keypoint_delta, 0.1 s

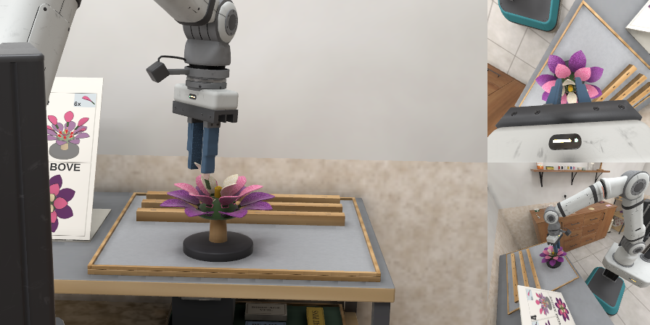R -63 302 1249, -6 100 -5, -63 0 78, 25. Camera 464, 0 23 97, 100 -1 0

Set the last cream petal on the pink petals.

R501508501499500504502500495
